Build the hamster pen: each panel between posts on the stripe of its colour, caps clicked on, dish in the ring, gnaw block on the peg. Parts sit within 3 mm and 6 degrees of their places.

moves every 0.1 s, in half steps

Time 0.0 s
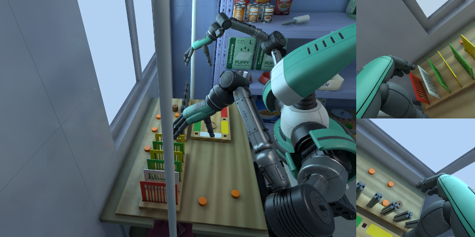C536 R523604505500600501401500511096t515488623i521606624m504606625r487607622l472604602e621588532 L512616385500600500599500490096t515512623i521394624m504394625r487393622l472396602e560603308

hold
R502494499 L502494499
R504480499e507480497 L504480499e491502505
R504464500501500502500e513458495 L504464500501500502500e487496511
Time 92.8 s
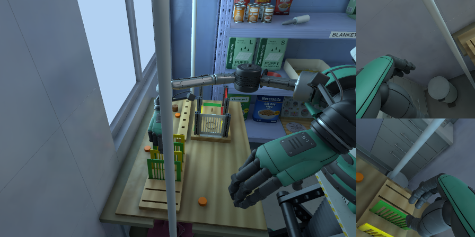C536 R487641397500600493487493401019t515530624i524564625m506564625r490540566l478539560e567594443 L540586310499600500600501508096t515512623i521394624m504394625r487393622l472396602e578576237

R483588483
R495570498
R498542501
R501518502
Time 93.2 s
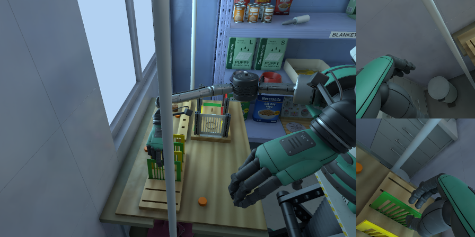C536 R484656395499600493487493401019t515530624i524564625m506564625r490540566l478539560e565601437 L540586310499600500600501508096t515512623i521394624m504394625r487393622l472396602e578576237

hold
hold
R500500500
Rt500503500i500496500m500495499
Rt500504500m500495499
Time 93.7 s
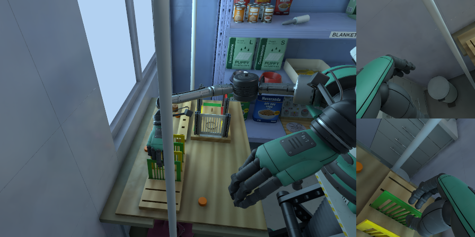C536 R485656395499600493487493401015t515531624i524562625m506561625r490540566l478539560e565601438 L540586310499600500600501508096t515512623i521394624m504394625r487393622l472396602e578576237

Ri500496500m500495500
Rt500503500i500496500m500496500
Rt500503500i500496500m500496500
Rt500503500i500495500m500496500
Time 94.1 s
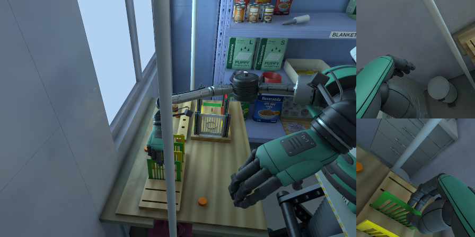C536 R485656395499600493487493401006t515535624i524557625m506556625r490540566l478539560e565601438 L540586310499600500600501508096t515512623i521394624m504394625r487393622l472396602e578576237

Rt500503500i500495500m500496500
Rt500503500i500495500m500496500
Rt500504500i500495500m500499500
Rt502517494i498492497m500493496r500500499l501500499
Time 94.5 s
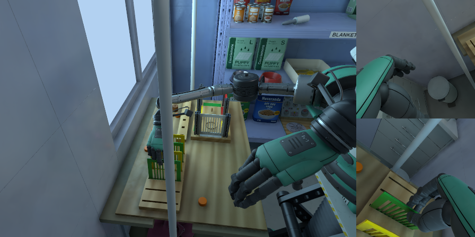C536 R485656395499600493487493401001t515537625i524553626m506553625r490540566l478539560e565601438 L540586310499600500600501508096t515512623i521394624m504394625r487393622l472396602e578576237

Rt505538479i495483490m499483489r500500497l501500497
Rt509551460i493474482m498474481
R500494500i492473483r500500497l501500497
R501480502t509550461i491472483m498473481r500500497l501500497
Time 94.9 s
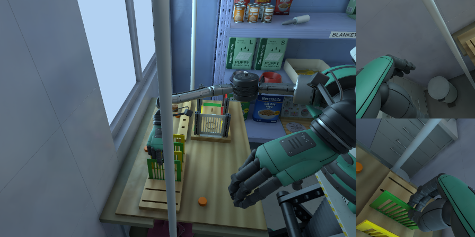C536 R485656395499600493487493401000t515541623i524553625m506553624r490540563l479539557e565601438 L540586310499600500600501508096t515512623i521394624m504394625r487393622l472396602e578576237

R501466502t510549462e500478506
R503456501r500500497l500500498
R503440503l500500498
R508414503i492471482r500501497l500500498
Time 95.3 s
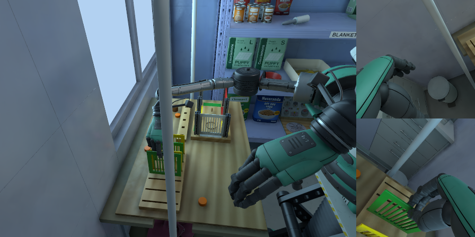C536 R485644396499600493487493401000t516541623i524553625m506552625r490540559l479539554e565596440 L540586310499600500600501508096t515512623i521394624m504394625r487393622l472396602e578576237

R514392510500502500500
R522384518500506500500l500501499e520446535
R532390535502510499500e530448546
R543406557502514499500r500501499l500501499e544460560
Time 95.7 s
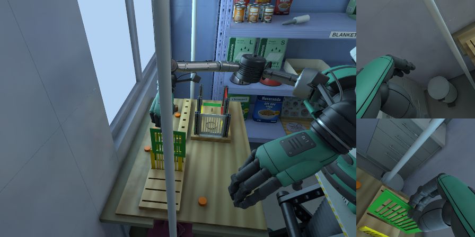C536 R491620401498600494481493402000t516541623i524553625m506552625r490541557l479540552e570586447 L540586310499600500600501508096t515512623i521394624m504394625r487393622l472396602e578576237

R549422578500520500500e559472572
R551442594497526499500e571484576
R547454602497532499500t509549462r499501499l500501499e578488571
R545468607499538498500
